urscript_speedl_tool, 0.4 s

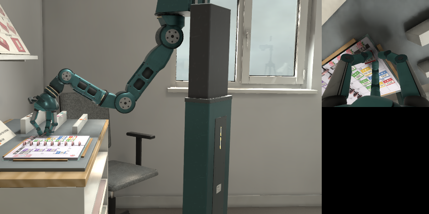R -470 307 1583, -8 100 0, 85 7 52, 16, tips 0 -18 151, 14 8 151, -14 8 151. Base. Camera 1205, 0 12 99, 100 -2 0

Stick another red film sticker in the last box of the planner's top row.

speedl(in_tool([-0.002, 0.004, 0.011, -0.31, -0.17, 0.00]), a=5)
rq_move(227)
set_thumb([0.000, 0.000, 0.000])
set_index([0.000, 0.000, 0.000])
set_middle([0.000, 0.000, 0.000])
set_base([0.000, 0.000, 0.000])
